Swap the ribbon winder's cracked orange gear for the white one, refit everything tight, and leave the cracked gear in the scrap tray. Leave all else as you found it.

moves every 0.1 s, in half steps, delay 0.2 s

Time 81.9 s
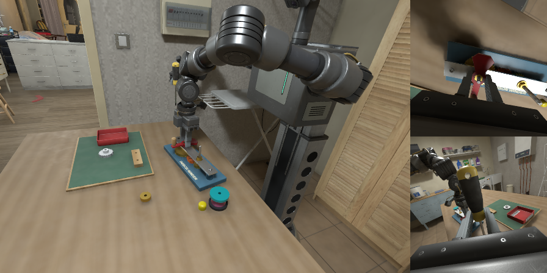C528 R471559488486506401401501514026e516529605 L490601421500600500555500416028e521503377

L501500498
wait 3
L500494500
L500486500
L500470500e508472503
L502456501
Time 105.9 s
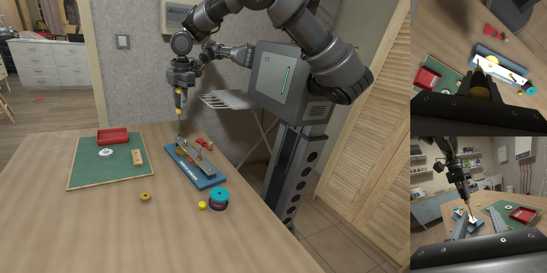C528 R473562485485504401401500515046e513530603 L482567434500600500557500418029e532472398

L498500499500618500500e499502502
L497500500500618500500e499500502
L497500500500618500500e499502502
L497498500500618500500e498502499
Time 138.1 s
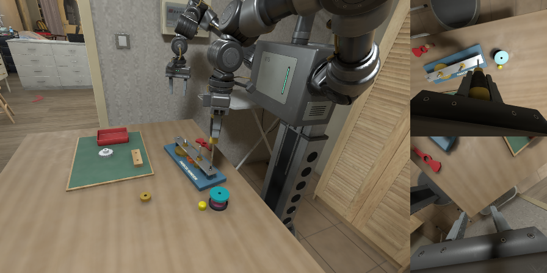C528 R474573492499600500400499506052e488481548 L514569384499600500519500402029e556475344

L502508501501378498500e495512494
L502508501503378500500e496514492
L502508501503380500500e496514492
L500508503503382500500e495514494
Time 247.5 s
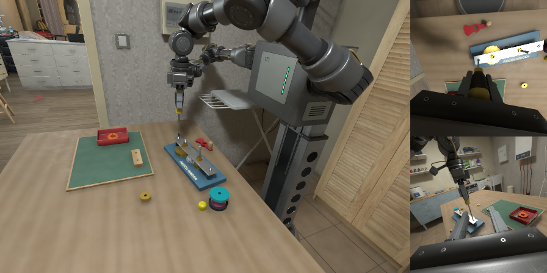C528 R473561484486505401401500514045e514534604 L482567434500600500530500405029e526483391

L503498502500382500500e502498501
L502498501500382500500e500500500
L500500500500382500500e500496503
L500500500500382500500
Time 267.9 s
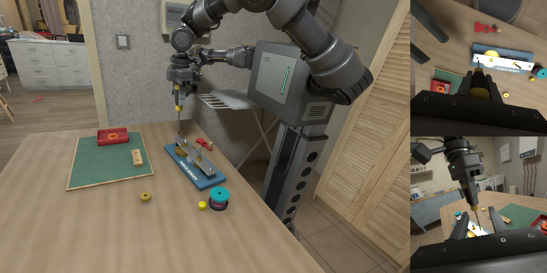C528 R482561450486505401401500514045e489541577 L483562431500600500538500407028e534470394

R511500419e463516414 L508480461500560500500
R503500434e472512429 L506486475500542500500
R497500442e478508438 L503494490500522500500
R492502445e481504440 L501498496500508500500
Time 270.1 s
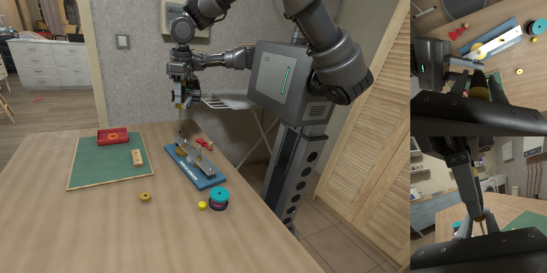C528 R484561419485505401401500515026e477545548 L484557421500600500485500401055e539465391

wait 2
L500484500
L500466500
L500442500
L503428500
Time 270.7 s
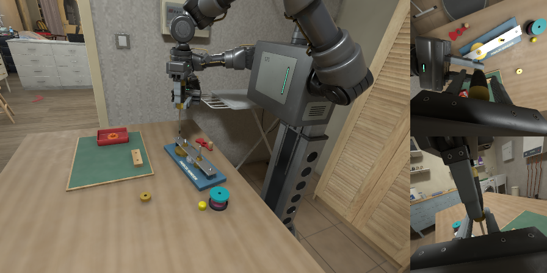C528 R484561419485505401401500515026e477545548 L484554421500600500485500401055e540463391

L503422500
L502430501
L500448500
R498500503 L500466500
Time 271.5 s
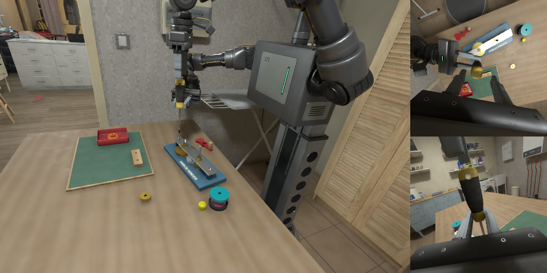C528 R483561423485505401401500515026e478545552 L484536421500600500485500401055e548456396

R481498617e548478615 L509520509500482500500
R481498619e557474617 L516544516500462500500
R480500618e566478614 L527574524500434500500
R480500618e572476605 L534598532500412500497
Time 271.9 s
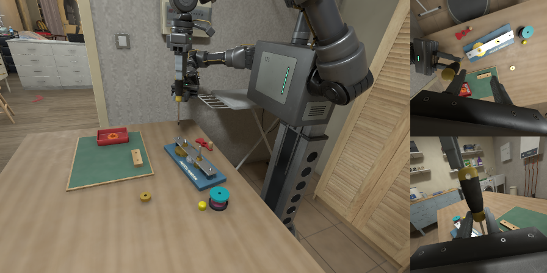C528 R480561444485505401401500515026e487541573 L485540422500600500497500400055e546457394

R480500618e578476597 L538608537500402500500
R479500620e583476594 L541614539500398500497
R482500612e580482577 L540612541500396500500
R484500599e571482563 L543614540500396500500
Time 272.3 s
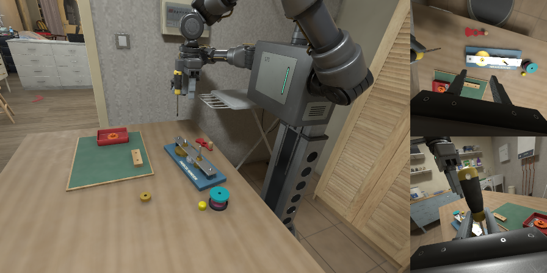C528 R476561467485505401401500515026e501536593 L492560429500600500555500417051e537468387

R488498572 L540612541500396500500
R490500549 L541614539500396500500
R494500525 L539616538500396500500
L539614538500396500500e455594525
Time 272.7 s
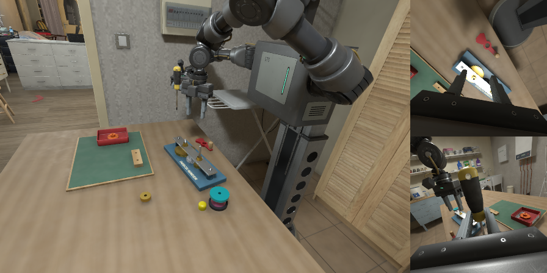C528 R473561483485505401401500515026e513534603 L500582437500600500596500472051e526485387

L536604536500404500500e463588528
L534594532500412500500e471580526
L525570523500434500500
L518546516500456500500
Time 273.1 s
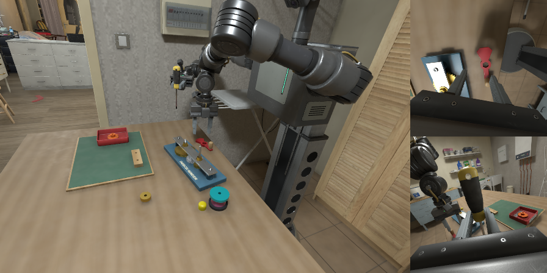C528 R473562484485505401401500515026e514534604 L507603444500600500593500536051e518503392

L509522509502476501500
L505510503
L502502501500498500500
hold
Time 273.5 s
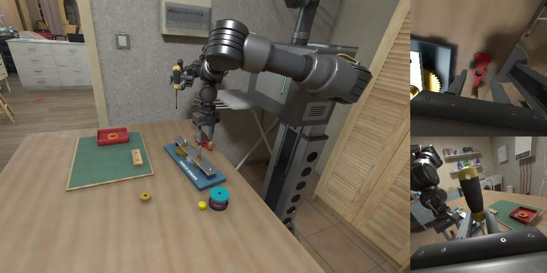C528 R473562484485505401401500515026e514534604 L509609446500600500584500555051e516509394

hold
L500500500
hold
L500506500
L501518498
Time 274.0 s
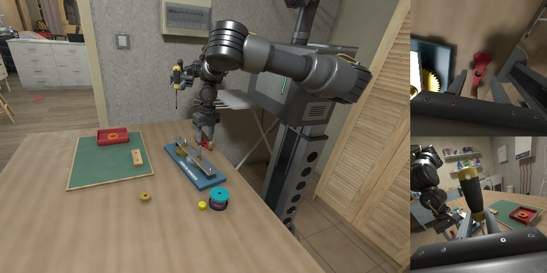C528 R473562484485505401401500515026e514534604 L509610447500600500584500555051e516509394

L501528498
L501528498
L500520500
hold
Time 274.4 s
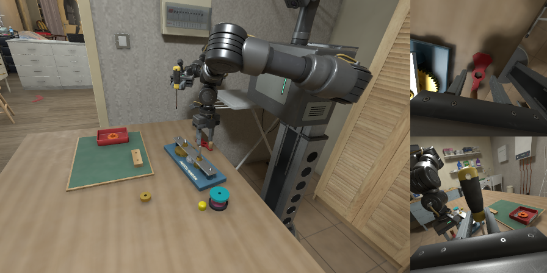C528 R473562484485505401401500515026e514534604 L509613446500600500584500555051e516513395

hold
hold
L501498498500500500460
L501500498500500500460
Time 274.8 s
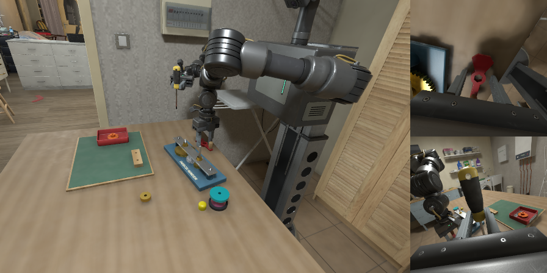C528 R473562484485505401401500515026e514534604 L509615447500600500584500555051e515514395

L500500500500500500460
L500500500500500500460
L500500500500500500471
hold
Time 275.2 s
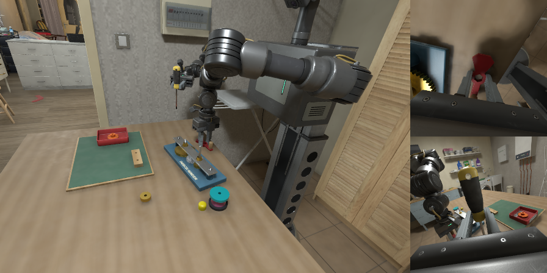C528 R473562484485505401401500515026e514534604 L509615446500600500584500555028e515514395

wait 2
L500478497500504500500
L496458492500512500500
L482436477502540501500
L469430461500570500500e520428468
L460430449500592500500e526422464
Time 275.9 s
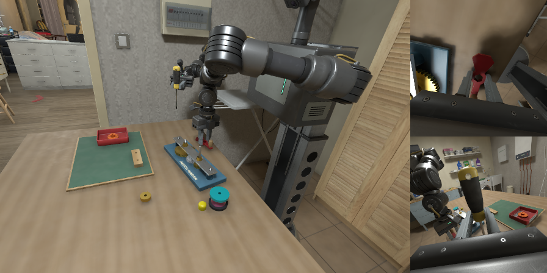C528 R473562484485505401401500515026e514534604 L509610446500600500586500550028e517508393

L456436444500600500500e527428465
L457440443500604500500e527438465
L455440443500604500500e528440471
L456442444499604502500e529444476
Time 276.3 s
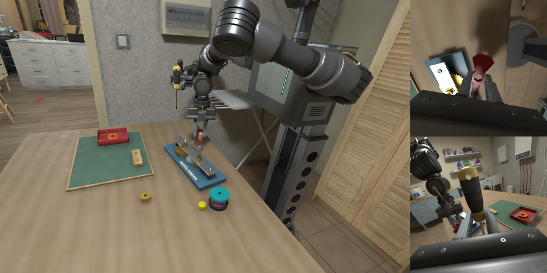C528 R473562484485505401401500515026e514534604 L501597436500600500600500492028e522494385

L458450445499600502500e527450483
L466478454500586500500e518470488
L472506463500568500500
L485536480500540500500
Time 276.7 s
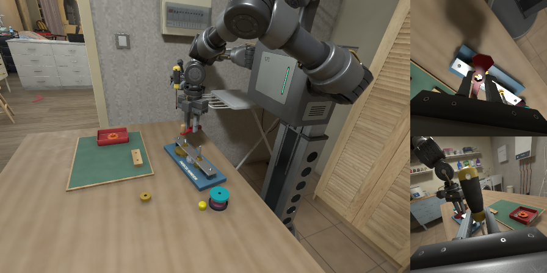C528 R473562484485505401401500515026e514534604 L493587425499600500572500431028e527485382

L491548491
L498548499
L500538500
L503522500
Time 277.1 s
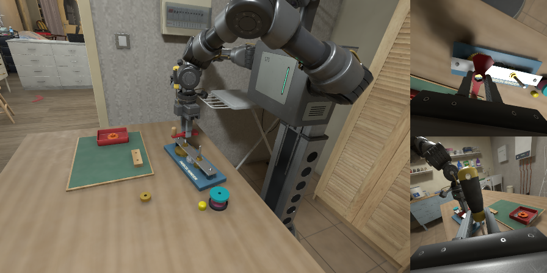C528 R473562484485505401401500515026e514534604 L490593421500600500553500416028e525490382

L503510500
hold
L500500500500502500500
hold
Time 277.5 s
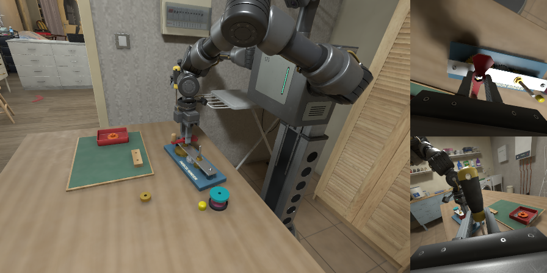C528 R473562484485505401401500515026e514534604 L490597421500600500554500416028e524492382

hold
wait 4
L500504500500498500500
L501510498
L501514498500498500500
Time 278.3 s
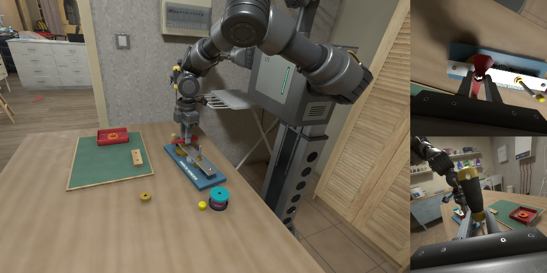C528 R473562484485505401401500515026e514534604 L490597421500600500553500415028e524492382

L501512498
hold
L500502500
hold
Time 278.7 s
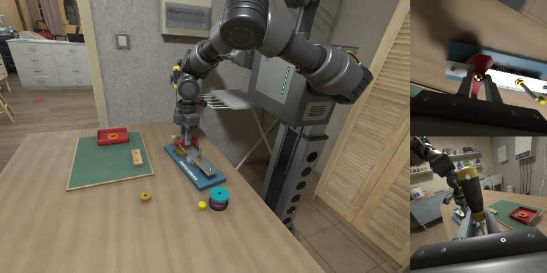C528 R473562484485505401401500515026e514534604 L490600421500600500554500416028e523494382

hold
L500506500
L500512500
hold
L500504500
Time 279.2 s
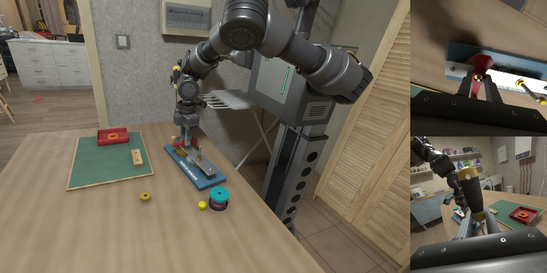C528 R473562484485505401401500515026e514534604 L490601421500600500554500416028e522495382

hold
hold
L500502500500500500522
hold
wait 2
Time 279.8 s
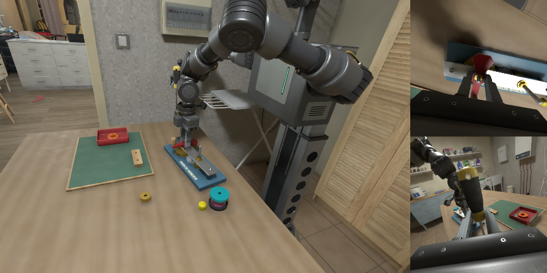C528 R473562484485505401401500515026e514534604 L490601421500600500554500416028e522495382

hold
hold
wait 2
L500478500
L501456498
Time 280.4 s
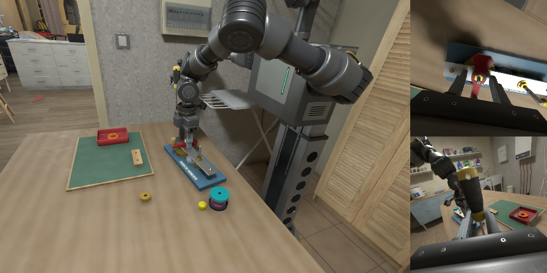C528 R473562484485505401401500515026e514534604 L490602421500600500554500416050e522495382

L501428496500496500500
L498418486500488500500e529442491
L483438458500464500500
L471476428500438500497
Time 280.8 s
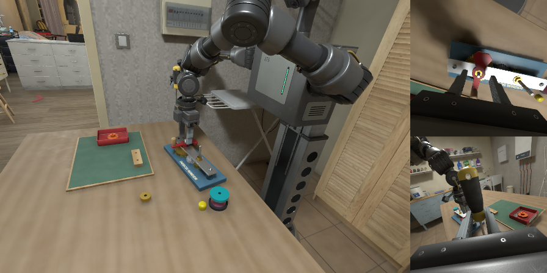C528 R473562484485505401401500515026e514534604 L490592421500600500555500417050e526487380

L461514403501420498500
L457532395500414500500
L459542395500414500500
L460542398500414500497e499550453
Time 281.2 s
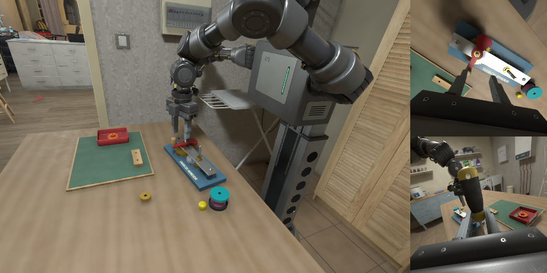C528 R473562484485505401401500515026e514534604 L484588407500600500584500446047e528490371

L459540399500414500500e499556457
L459538399499414502500e497564459
L458542397499414502500
L460542398500414500500
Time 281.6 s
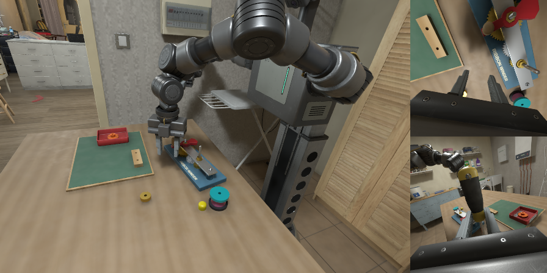C528 R473562484485505401401500515026e514534604 L476596387500600500600500502044e527502362

L463538407500422500500
L466532420498430499500
L477528447497454500500
L488524472499474502500
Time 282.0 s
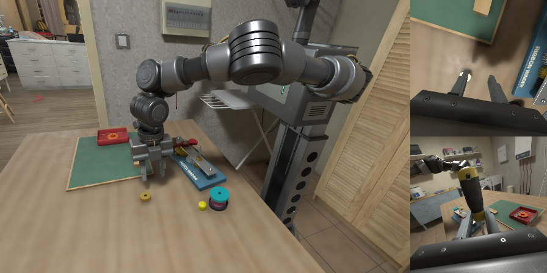C528 R473562484485505401401500515026e514533603 L468605366500600501580499559044e526514359

L496516488499490502500
L499508494
hold
hold
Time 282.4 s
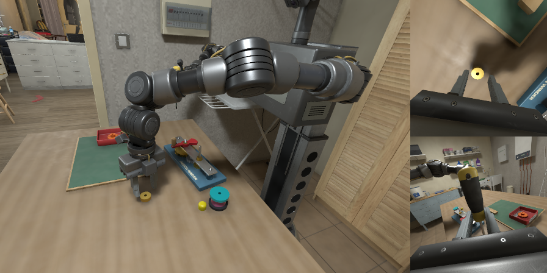C528 R473562484485505401401500515026e514533603 L466608361500600500572500569044e525518360

hold
L500514500
L501526498
L501532498
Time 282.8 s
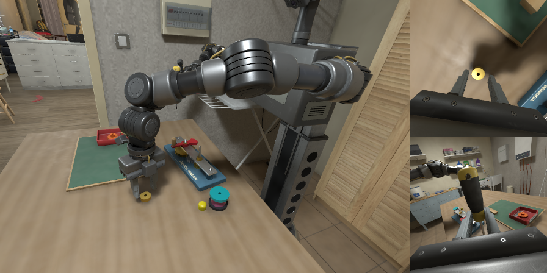C528 R473562484485505401401500515026e513533603 L466608362500600500573500569044e525518360

L500524500
L500516500
hold
L500500500
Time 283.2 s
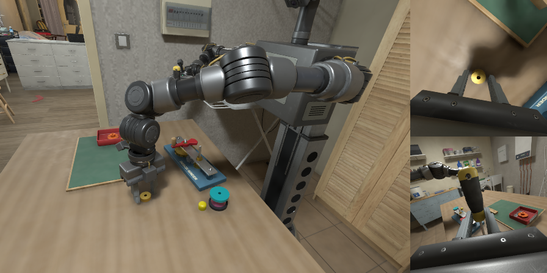C528 R473562484485505401401500515026e513534603 L466614362500600500573500569044e524522360

L502498501500500500460
L500500500500500500460
L500500500500500500460
L500500500
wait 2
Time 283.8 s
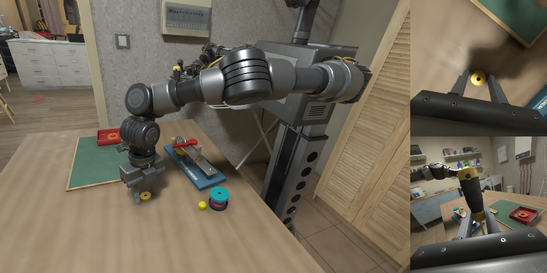C528 R473562484485505401401500515026e514533603 L466614362500600500573500569044e524522360

L501500498500500500463
hold
hold
hold
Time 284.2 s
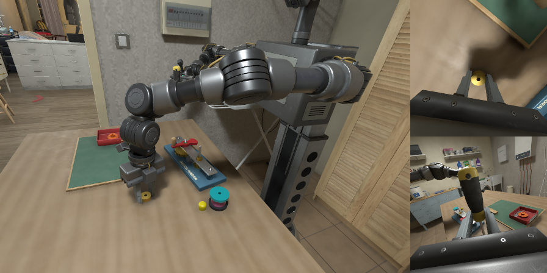C528 R473562484485505401401500515026e514533603 L466614361500600500573500569031e524522360

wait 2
L505486511500496500500
L510474527500492500500
L521462554500482500500
L534460580500474500500e510464490
L539460597500470500500
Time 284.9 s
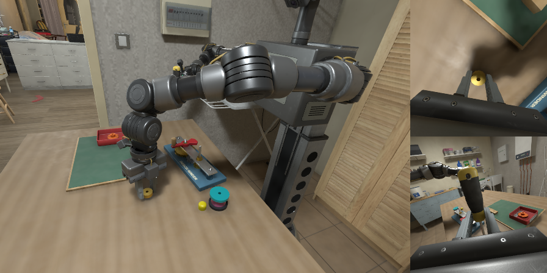C528 R473562484485505401401500515026e513534603 L468610366500600500569500573031e525519358

L540460599501470498500
L540460602503468500500e499470512
L541460601501468498500e497460522
L542462599500468500500e492462531
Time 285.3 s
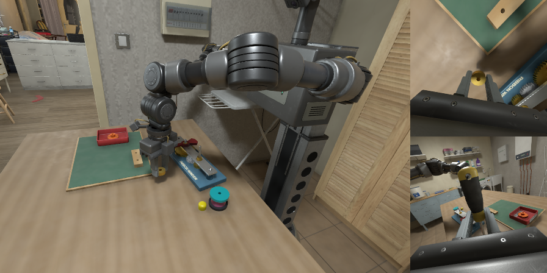C528 R473562484485505401401500515026e514534604 L475603386500600500552500585031e526513358

L542460603500468500500e491458540
L541462601501468498500e490464542
L540462599501468498500e489472543
L537468590501470498500e489478543
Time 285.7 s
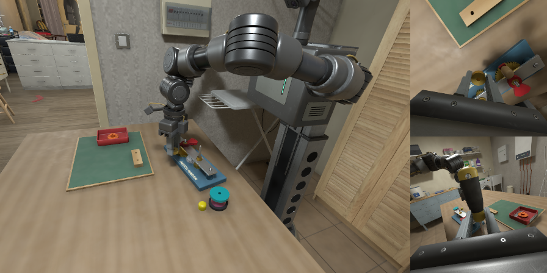C528 R473562484485505401401500515026e514534604 L483595405499600499533501594031e525505365

L531476576500474500500e492470546
L521496549500482500500e494482533
L511514525e494500518
L504518508
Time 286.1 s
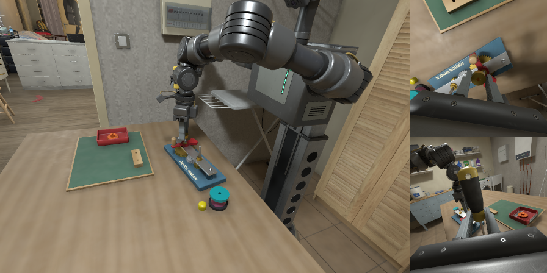C528 R473562484485505401401500515026e513534603 L489591420499600499516501599031e523500374

hold
L500500500
hold
hold
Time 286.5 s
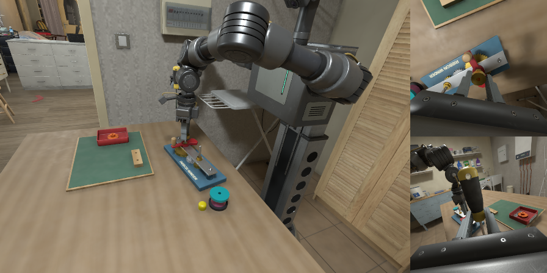C528 R473562484485505401401500515026e514534604 L490593421500600500515500599031e522501375

hold
hold
hold
hold
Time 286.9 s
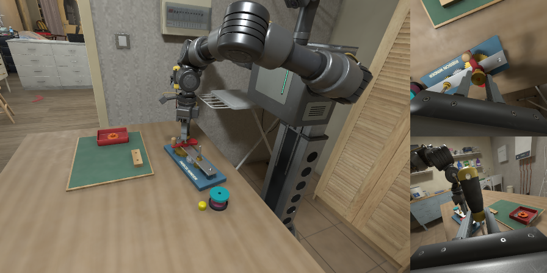C528 R473562484485505401401500515026e514534604 L490593421500600500515500599031e522501375

L500504500
L501510498
L501514498
L500514500
L500512500
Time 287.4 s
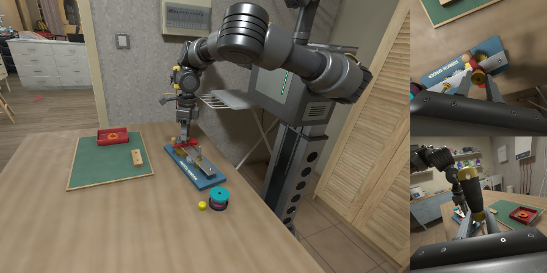C528 R473562484485505401401500515026e514534604 L490595421500600500515500599031e522502375

L500512500500506500500
L500508500500544500500
L502504501500586500500e501484508
L502502501500612500500
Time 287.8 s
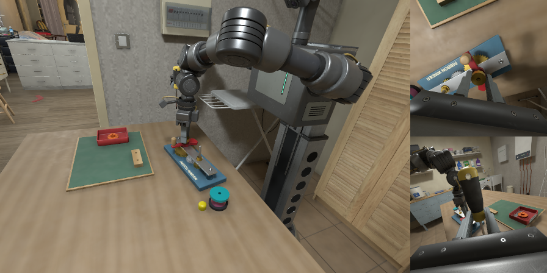C528 R473562484485505401401500515026e514534604 L490597421500600500524500597031e522504375

L502502501500618500500
L503502500500620500500e504476515
L503502500500620500500
L501502498500620500500
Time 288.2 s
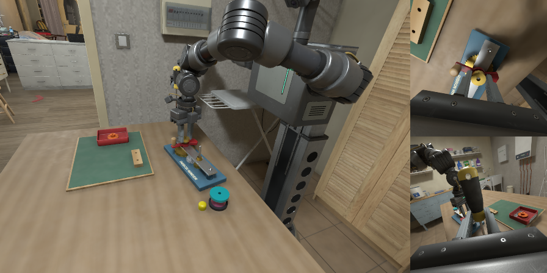C528 R473562484485505401401500515026e513534603 L490597422500600500585500553031e522499377

L501502498500618500500e504476518
L501502498500618500500
L501502498500618500500
L501502498500620500500e505476521
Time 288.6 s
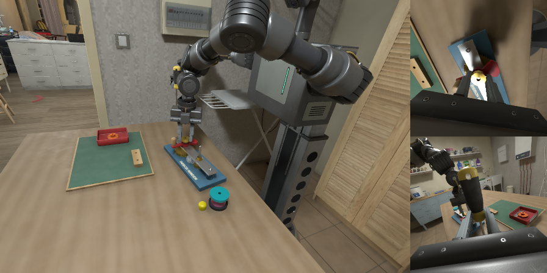C528 R473562484485505401401500515026e514534604 L490597422500600500597500476031e523494380

L501502498500620500500
L501502498500620500500e501492508
L501502498500620500500
L500502497500618500500e500502497
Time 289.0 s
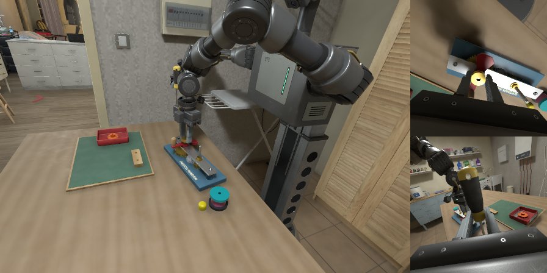C528 R473562484485505401401500515026e514534604 L490597421500600500550500414031e524490383

L500502497500618500500e499502502
L500502497500618500500e498508496
L498502499500620500500
L498502499500620500500e498502499
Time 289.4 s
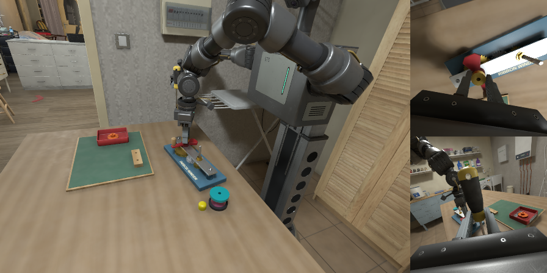C528 R473562484485505401401500515026e514534604 L490597421500600500474500404031e524490383

L498502499500620500500
L498502499500618500500e498506496
L498502499500620500500
L500502500500620500500e499506494
